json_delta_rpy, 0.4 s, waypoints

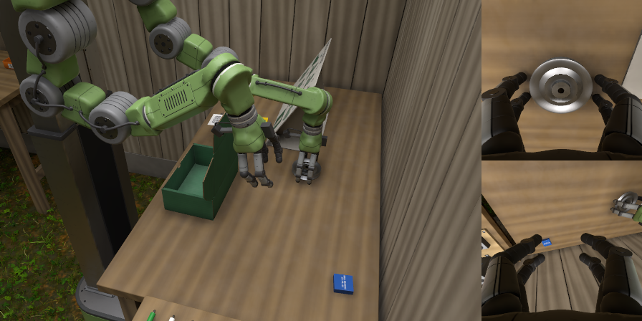R 530 -180 1055, 32 14 -94, 7 98 17, 60, tips 18 -38 147, 18 38 147, -18 38 147, -18 -38 147. L 597 183 794, 0 0 -100, 3 100 0, 106, tips 18 59 147, 18 -63 147, -18 -62 146, -18 62 146. Base. Camera 669 -886 1640, -22 76 -61, 96 28 0

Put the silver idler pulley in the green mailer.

{"right": {"position": {"x": 0.1, "y": 0.0, "z": 0.0}, "thumb": {"thumb_x": 0.0, "thumb_y": -0.5, "thumb_z": 0.6}, "index": {"index_x": 0.0, "index_y": 0.3, "index_z": 0.0}, "middle": {"middle_x": 0.0, "middle_y": 0.3, "middle_z": 0.0}, "ring": {"ring_x": 0.0, "ring_y": -0.3, "ring_z": 0.0}}, "left": {"position": {"x": -0.7, "y": -0.2, "z": -1.7}, "rotation": {"roll": 0.0, "pitch": 0.1, "yaw": 0.0}, "grip": 0.63, "thumb": {"thumb_x": 0.0, "thumb_y": -9.6, "thumb_z": -0.1}, "index": {"index_x": 0.0, "index_y": 18.3, "index_z": -0.2}, "middle": {"middle_x": 0.0, "middle_y": 19.6, "middle_z": -0.2}, "ring": {"ring_x": 0.0, "ring_y": -19.9, "ring_z": -0.2}}}
